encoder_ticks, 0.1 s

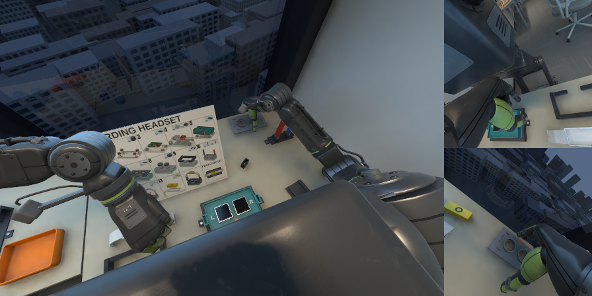R joints 18 39 -15 111 31 -80 23, 491 -289 103, 0 0 -100, 100 4 0, 96, tips 15 -12 123, 24 102 125, 6 106 125, -10 40 66, -21 39 59. L joints 99 43 -104 140 124 -67 -75, 168 111 212, 0 0 -100, 95 33 0, 14, tips 15 -26 124, 15 -67 125, 6 -44 74, -10 -40 66, -22 -39 59. Torso joints 448. Base. Head -20 58. Camera 86 -24 622, 50 -18 -85, -34 -94 0
2251,2496,1881,3311,2405,1143,2306,96,15,-12,123,24,102,125,6,106,125,-10,40,66,-21,39,59,3172,2536,867,3641,3463,1290,1192,14,15,-26,124,15,-67,125,6,-44,74,-10,-40,66,-22,-39,59,448,0,0,2048,1822,2707

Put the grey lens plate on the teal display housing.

2302,2472,1869,3169,2390,1212,2267,96,15,-12,123,24,106,124,6,106,125,-10,40,66,-22,39,59,3172,2536,867,3641,3463,1290,1191,14,15,-26,124,15,-67,125,6,-44,75,-10,-40,66,-21,-39,59,448,0,0,2048,1822,2706
